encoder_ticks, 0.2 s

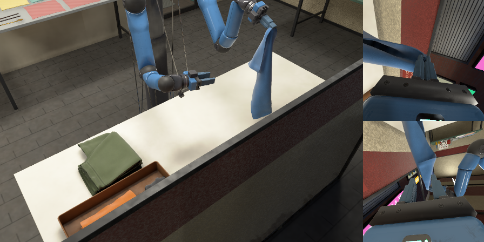R joints 15 16 104 84 -95 -60, 548 -114 381, 24 96 -14, -97 24 0, 39. L joints -6 35 135 -8 -100 -89, 619 188 572, 94 3 -35, 35 1 94, 6. Torso joints 756. Base. Camera 1419 -946 1246, -57 44 -69, 61 79 0
2221,2234,3235,3002,964,1369,39,1980,2447,3582,1960,906,1040,6,756,0,0,2048

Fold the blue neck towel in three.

2221,2223,3250,3002,964,1373,39,1996,2443,3592,2015,906,1033,7,756,0,0,2048
